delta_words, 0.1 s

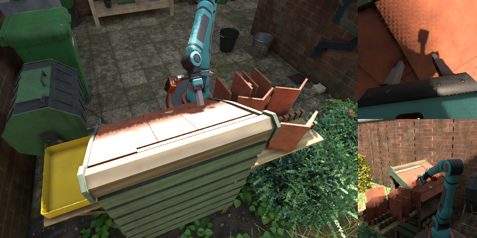R 110 744 760, 21 67 -71, 8 -74 -67, 72. Base. Camera 1630, 0 75 66, 100 0 0

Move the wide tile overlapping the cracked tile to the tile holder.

R right 5 up 4 near 17
